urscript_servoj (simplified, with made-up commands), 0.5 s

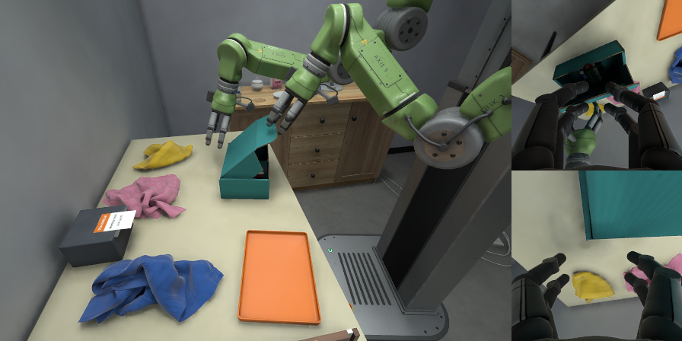R joints -8 4 43 57 146 106 65, 612 -126 833, 28 3 -96, 1 100 3, 90, tips 18 -53 146, 18 53 147, -18 53 147, -18 -53 147. L joints -44 -10 25 115 32 -136 -28, 423 -18 922, 47 -2 -88, 35 92 17, 24, tips 18 20 147, 18 -20 147, -18 -20 147, -18 20 147. Torso joints 708. Base. Camera 473 572 1179, 2 -82 -57, -100 -2 0
right: servoj([-0.1411, 0.0716, 0.7496, 0.9884, 2.5438, 1.8472, 1.1378])
right: rq_move(74)
right: set_thumb([0.018, -0.053, 0.146])
right: set_index([0.018, 0.053, 0.147])
right: set_middle([-0.018, 0.053, 0.147])
right: set_ring([-0.018, -0.053, 0.147])
left: servoj([-0.7594, -0.1785, 0.4408, 2.0026, 0.5550, -2.3732, -0.4930])
left: rq_move(207)
left: set_thumb([0.018, 0.020, 0.147])
left: set_index([0.018, -0.020, 0.147])
left: set_middle([-0.018, -0.020, 0.147])
left: set_ring([-0.018, 0.020, 0.147])
set_torso([0.708])
set_base([0.000, 0.000, 0.0000])

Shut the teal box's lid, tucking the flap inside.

right: servoj([-0.2553, 0.1957, 0.6390, 0.8833, 2.5815, 1.8075, 1.2584])
left: servoj([-0.7845, -0.1908, 0.4071, 2.0134, 0.4867, -2.3119, -0.4948])
left: set_index([0.018, -0.019, 0.147])
left: set_middle([-0.018, -0.021, 0.148])
left: set_ring([-0.018, 0.021, 0.146])
set_base([0.000, 0.000, 0.0001])
